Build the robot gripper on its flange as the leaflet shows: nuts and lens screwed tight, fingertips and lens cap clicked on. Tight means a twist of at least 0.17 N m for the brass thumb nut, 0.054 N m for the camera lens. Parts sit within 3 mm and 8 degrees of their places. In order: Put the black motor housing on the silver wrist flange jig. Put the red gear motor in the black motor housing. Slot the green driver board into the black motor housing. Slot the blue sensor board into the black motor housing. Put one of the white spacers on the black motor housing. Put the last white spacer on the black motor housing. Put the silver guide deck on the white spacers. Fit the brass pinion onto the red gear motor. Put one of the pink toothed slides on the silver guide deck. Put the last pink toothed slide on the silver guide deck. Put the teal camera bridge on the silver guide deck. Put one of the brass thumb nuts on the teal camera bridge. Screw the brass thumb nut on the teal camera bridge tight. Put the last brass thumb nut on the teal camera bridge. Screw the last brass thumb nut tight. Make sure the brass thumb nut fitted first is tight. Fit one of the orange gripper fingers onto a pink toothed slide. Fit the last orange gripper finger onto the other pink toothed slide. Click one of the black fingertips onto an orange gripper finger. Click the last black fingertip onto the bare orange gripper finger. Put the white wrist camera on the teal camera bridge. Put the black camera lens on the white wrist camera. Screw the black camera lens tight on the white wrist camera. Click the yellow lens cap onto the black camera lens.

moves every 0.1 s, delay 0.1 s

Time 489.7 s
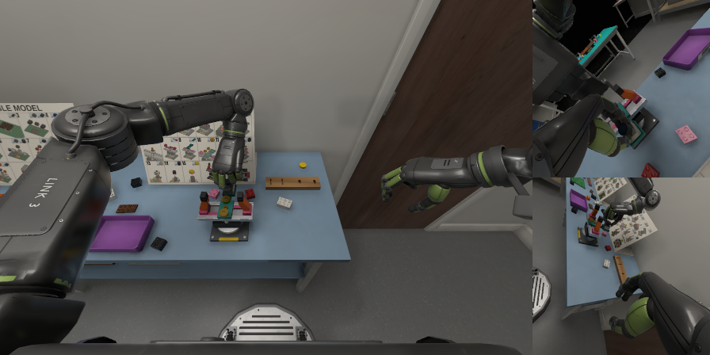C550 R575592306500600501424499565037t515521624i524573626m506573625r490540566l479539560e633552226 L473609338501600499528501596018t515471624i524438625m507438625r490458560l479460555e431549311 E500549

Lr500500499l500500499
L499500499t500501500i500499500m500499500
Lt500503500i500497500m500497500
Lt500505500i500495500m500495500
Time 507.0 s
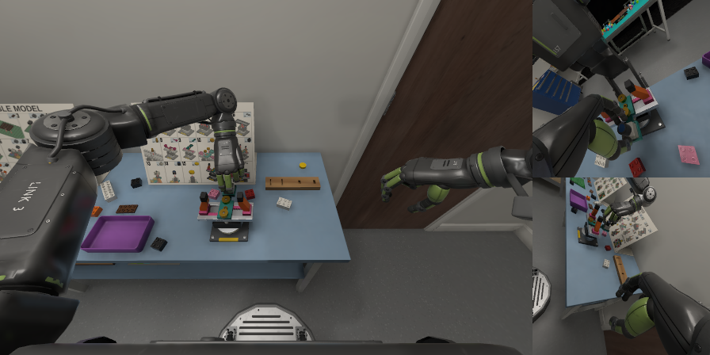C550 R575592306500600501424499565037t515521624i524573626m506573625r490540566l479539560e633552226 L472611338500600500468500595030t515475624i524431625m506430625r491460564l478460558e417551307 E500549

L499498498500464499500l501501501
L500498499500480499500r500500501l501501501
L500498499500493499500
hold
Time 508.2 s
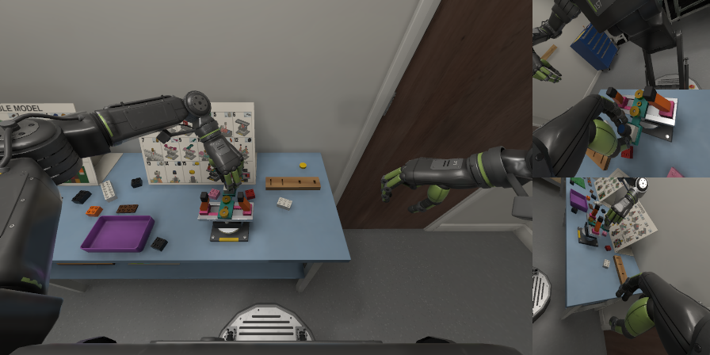C550 R576592306500600501424499565037t515521624i524573626m506573625r490540566l479539560e633552226 L472610338501600500431501572021t515472624i523436625m506436625r490460566l479461560e409551303 E500549

Lt501484495i499508498m500508497r500500497l500500497
Lt501489496i500506498m500506497l501500497
Lt501489497i500506499m499506498r500500497
L499499499500504500500t500492498r500500497l501499497
L499499499500519500500t500491498i499505499
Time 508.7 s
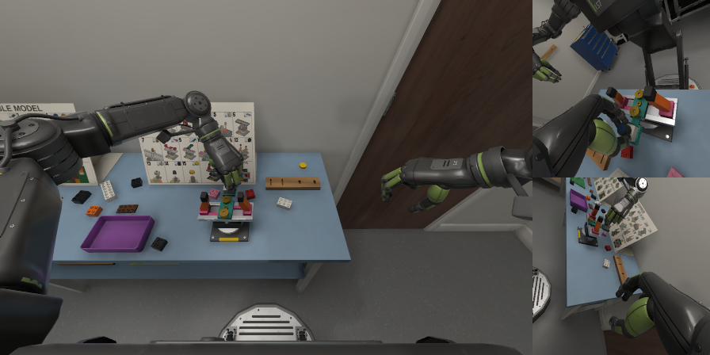C550 R576592306500600501424499565037t515521624i524573626m506573625r490540566l479539560e633552226 L472610338501600500431501573016t516469624i524438625m506438625r490460563l479461557e409551304 E500549

L499499499500533500500t500492498m500505498r500500497e530499513
L500499500500539500500t500494499i499503499m501503499r500500497l500500498
L500499500500539500500t498495499m501502499
L499499499500535500500t496497499i500503499m500501500r499499498l500499499e528497508
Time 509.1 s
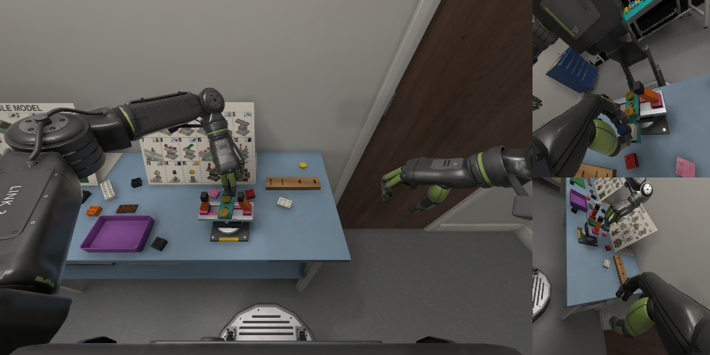C550 R576592306500600501424499565037t515521624i524573626m506573625r490540566l479539560e633552226 L472610338501600499473501596016t519469624i524438626m506439625r491460559l479460554e422551309 E500549

L498499499500528500500t494498499i500503499r499498500l500499500
L499499499500516500500t495499499i500502499m500499500r499499501l500499501
Lr500500502l500500502
Lt499499500r500501503l500501503
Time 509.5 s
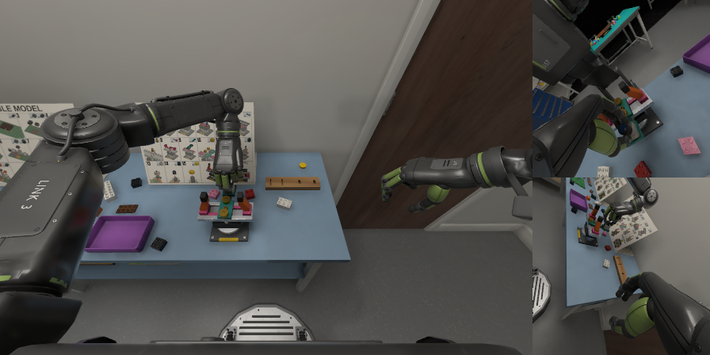C550 R575592306500600501424499565037t515521624i524573626m506573625r490540566l479539560e632552226 L472610338501600499506501600018t515471624i524437625m506439625r490459559l479459553e427550310 E500549

Lt500496499i499503499m500501500
Lr500500501l500500501
Lt500499500i500501500m500501500r500499499l500499499
Lt500502500i500498500m500498500
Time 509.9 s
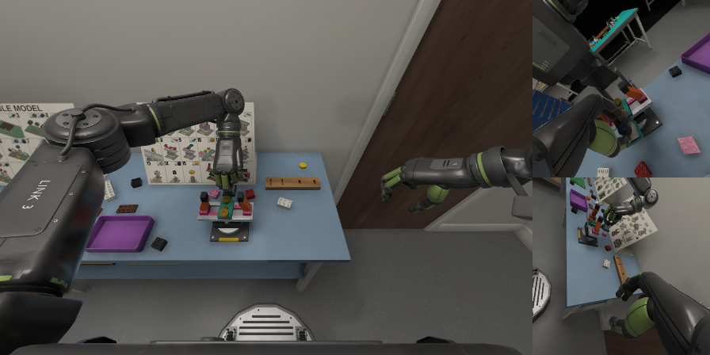C550 R575592306500600501424499565037t515521624i524573626m506573625r490540566l479539560e633552226 L472610338501600499506501600018t515470624i524437625m506438625r490459562l478460556e428550310 E500549

Lt500504500i500496500m500496500
Lt500505500i500495500m500495500r500500499
Lt500503500
Li500497500m500496500r500500502l500500501
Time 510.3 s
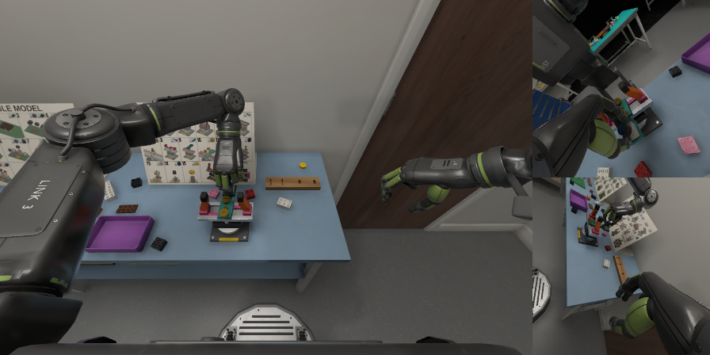C550 R575592306500600501424499565037t515521624i524573626m506573625r490540566l479539560e633552226 L472610338501600499506501600026t515475624i524433625m506434625r490459560l478459555e428550310 E500549

Lt500501500r500502503l500500502
L499499499501495500500r500502503
L498499499501474500500r500501503l500500502
Re499500501 L498500498500453500500e465502490
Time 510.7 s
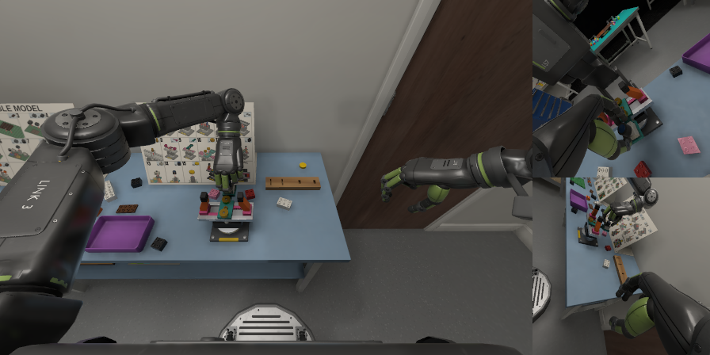C550 R575592306500600501424499565037t515521624i524573626m506573625r490540566l479539560e632552226 L472610338501600500498500600030t515476624i524431625m506431625r490460563l478459557e424551309 E500549

L497500498500443500500
L497499498500442500500r500499502l501502502e451499479
L498499498500441500500
L500498498500443500500r500500501e455492472
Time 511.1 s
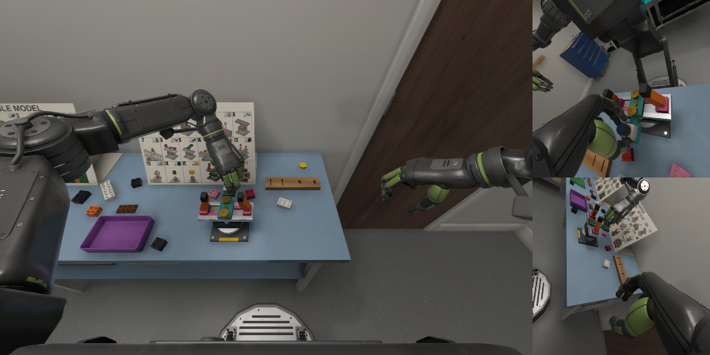C550 R575592306500600501424499565037t515521624i524573626m506573625r490540566l479539560e633552226 L472611338500600500425500566030t514476624i524431625m506431625r490460566l478460559e404550301 E500549

L500498498501450499500
L500498498501460499500e475486479
L500499498500477499500
hold
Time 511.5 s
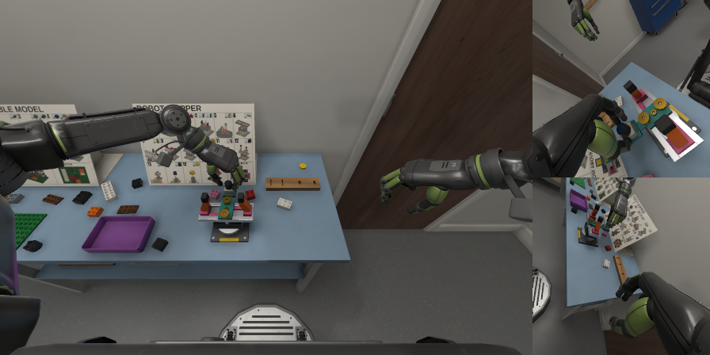C550 R576592306500600501424499565037t515521624i524573626m506573625r490540566l479539560e633552226 L472611338500600500400500504030t514476624i524431625m506431625r490460566l479461559e393545293 E500549

hold
hold
Lt501496500i500504500m500504500
hold
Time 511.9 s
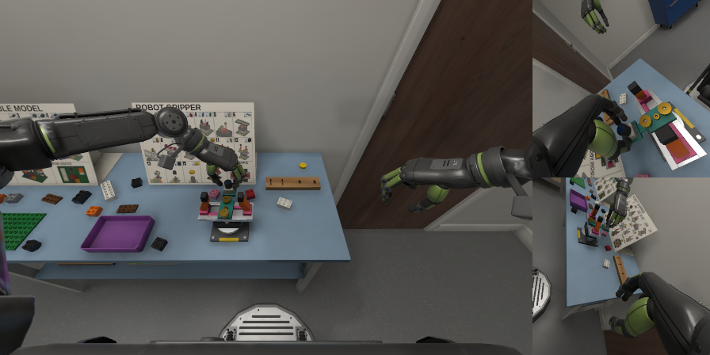C550 R576592306500600501424499565037t515521624i524573626m506573625r490540566l479539560e633552226 L472610338500600500400500502030t514476624i524431625m506431625r490460566l479461559e393545292 E500549

Li500504500m500504500
L499500499t500497500i500504500m500504500
Lt500497500
Li500503500m501500500
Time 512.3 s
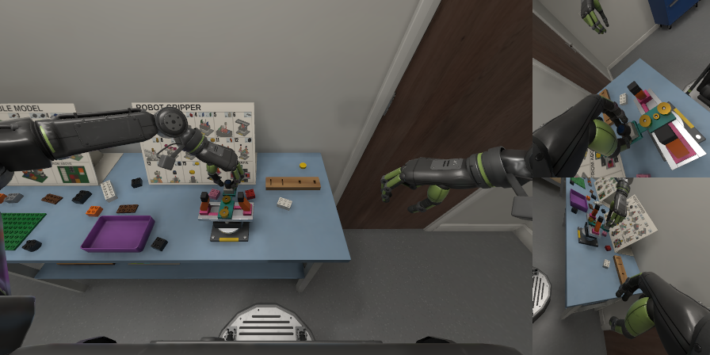C550 R576592306500600501424499565037t515521624i524573626m506573625r490540566l479539560e633552226 L472610338501600500400501502021t515472624i524436625m506435625r490460566l479461559e393545293 E500549

Lt500494499i500503499m500503499
Lt501484495i499508498m500508497r500500497l500499498
Lt502475490i498512495m499513494l501500497
Lt503475490m499513494r500500497l501499497
Lt502476491i498512496m499514494r500500497l501499498
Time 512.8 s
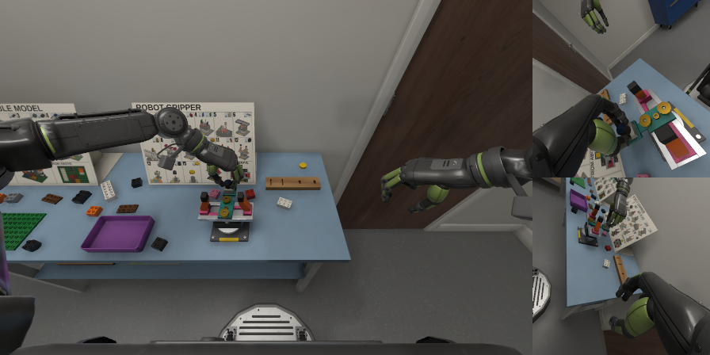C550 R576592306500600501424499565037t515521624i524573626m506573625r490540566l479539560e633552226 L472611338500600500400500502014t516468623i524439625m506437625r490460564l479461557e393546293 E500549

Lt502477491r500500497l501500498
Lr500500497l500500498
Lt502478492i498510496m500512495r500500497l500500498
L499498499500504500500t501481493i498509497m500511496l500500498
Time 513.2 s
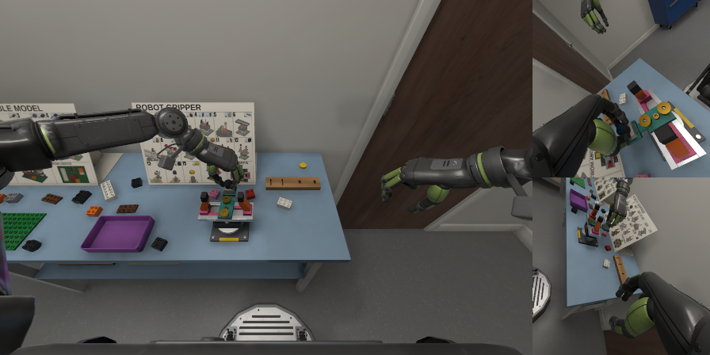C550 R576592306500600501424499565037t515521624i524573626m506573625r490540566l479539560e633552226 L472611338501600500400501502014t516468623i524440625m506438625r490460560l479460554e393546293 E500549

L499499499500518500500t501483494i498508497m500510496r500499497l500499498
L499499499500531500500t501485495i499507498m500509497l500499498
L499500500500537500500t500486496i499507498m500508497e525508519
L499500500500538499500t497486496r499499499l500499499
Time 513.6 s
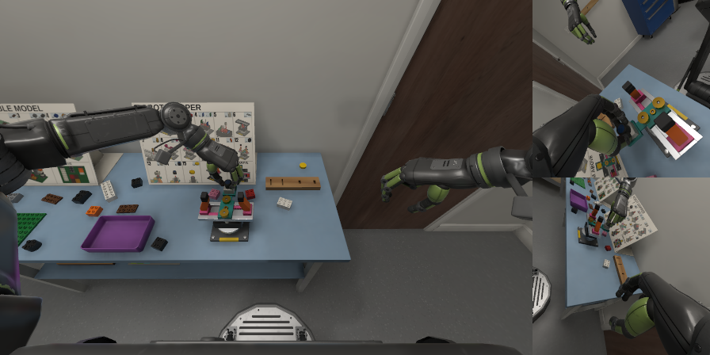C550 R576592306500600501424499565037t515521624i524573626m506573625r490540566l479539560e633552227 L472610338501600500406500533015t519468624i523438625m506439625r490459557l479459552e400549298 E500549

L499499499500534500500t494486496m500506498l500499499
L499499499500527500500t491488496m500505498r500499499
L499499498500516500500t489490497m501503499r500498499
L498499498t487493497i499506498m501501499
